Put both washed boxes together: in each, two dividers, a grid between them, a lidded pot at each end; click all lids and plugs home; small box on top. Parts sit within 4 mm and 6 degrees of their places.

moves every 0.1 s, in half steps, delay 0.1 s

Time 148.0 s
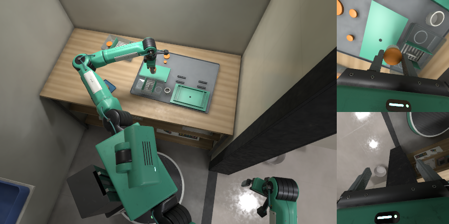C567 R594733260500600500411500545110e579694169 L473776443501600500492501400043e386730421

L415512446498524501500
L420516451499522503500
L436520460499516503500e447518443
L454520471500512500500
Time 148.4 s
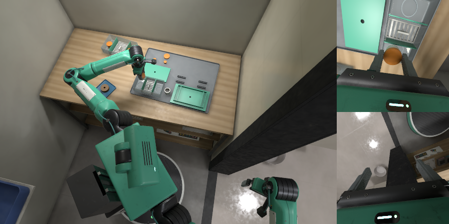C567 R594733260500600500411500545110e579694169 L455779432500600500475500403043e368742404

L477514485
hold
hold
hold
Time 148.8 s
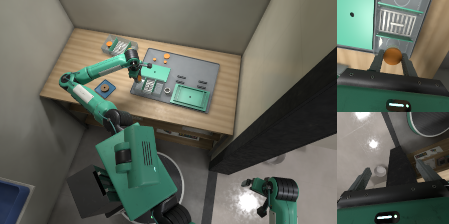C567 R594733260500600500411500545110e579694169 L452781430500600500472500404043e366743401

L497516499
L496532497
L499546498
L499550498
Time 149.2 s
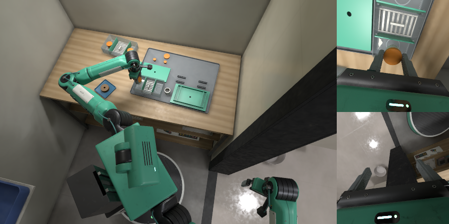C567 R594733260500600500411500545110e579694169 L452787430500600500472500404043e365743400

L499544498500500500500e498502496
L499534498e499502498
L500524500e499504498
L497516499
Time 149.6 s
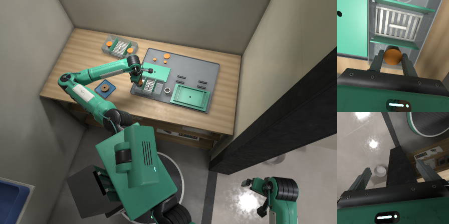C567 R594733260500600500411500545110e579694169 L452794430500600500472500404043e364743399

L497508499
hold
hold
L499504498500500500510
L499504498500500500508
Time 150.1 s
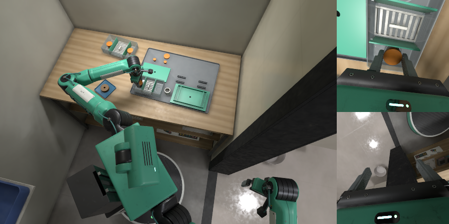C567 R594733260500600500411500545110e579694169 L452795430500600500472500404043e364743399

L499502498
hold
L497494499
L497470499
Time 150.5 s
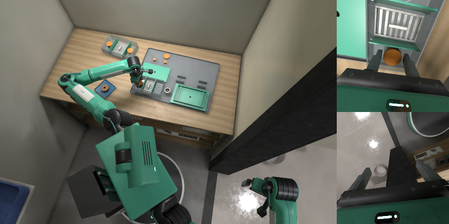C567 R594733260500600500411500545110e579694169 L452795430500600500472500404051e364743399

L503446505500498500500
L526450534500488500500e530488539
L549466567500476500500e552476564
L562482585500468500500e566460574
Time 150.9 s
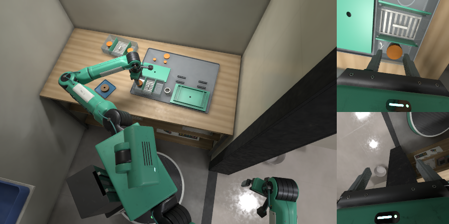C567 R594733260500600500411500545110e579694169 L456785435500600500478500402051e370740406

L563490587500466500500e568456569
L565498586500466500500
L567504590502466499500
L564512589502468499500
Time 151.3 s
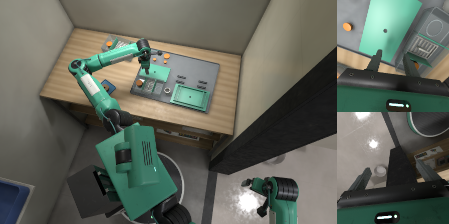C567 R594733260500600500411500545110e579694169 L470784453500600499503499400051e386730421

L564518589502466499500
L564522589502466499500
L564522589502466499500
L562524585502468499500e601468537
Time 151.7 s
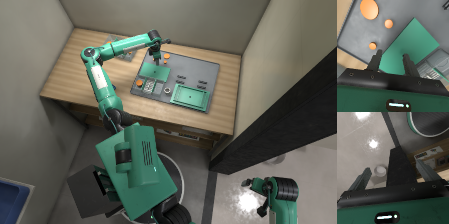C567 R594733260500600500411500545110e579694169 L484788473500600499528499404051e406721431

L558526581502470499500e603472532
L546526566502476499500
L533528548502482499500
L516518523
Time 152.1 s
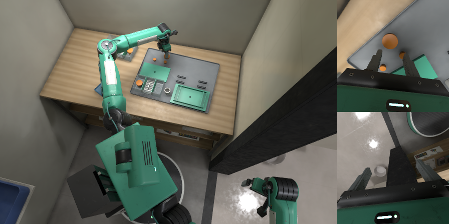C567 R594733260500600500411500545110e579694169 L495792487500600499545499411051e421718435

L504506507
hold
hold
L497522499
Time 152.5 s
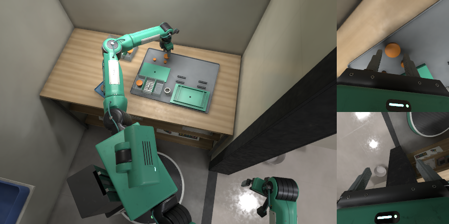C567 R594733260500600500411500545110e579694169 L497794490500600500548500412051e425718436

L499540498
L499542498
L499532498
L496520497
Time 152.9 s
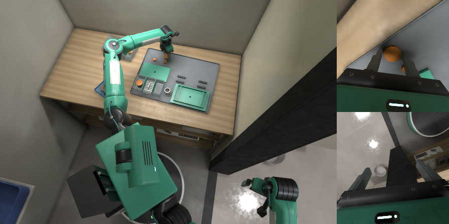C567 R594733260500600500411500545110e579694169 L497801490500600500548500412051e427720436

hold
hold
L499500498500498500460
L500500500500498500460
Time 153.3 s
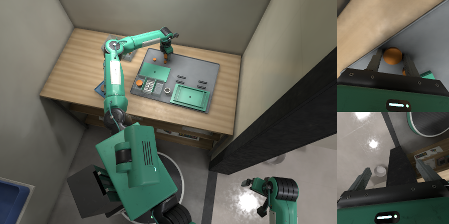C567 R594733260500600500411500545110e579694169 L497803490500600500548500413051e427720436

L500500500500500500460
L499500498500500500490
L499498498500500500490
L499488498500500500490
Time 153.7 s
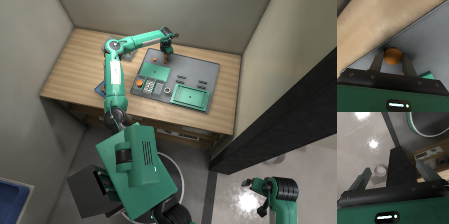C567 R594733260500600500411500545110e579694169 L497803490500600500549500413043e427720436

L499478498
L497470499
L497468499
L499480498
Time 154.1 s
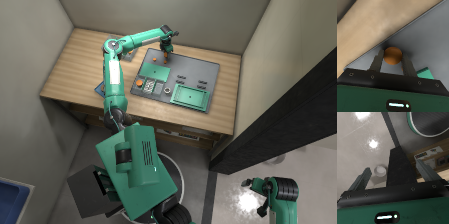C567 R594733260500600500411500545110e579694169 L497797490500600500549500413043e425719436

L499494498
hold
hold
L497488477502506499500
L496476451503510496500
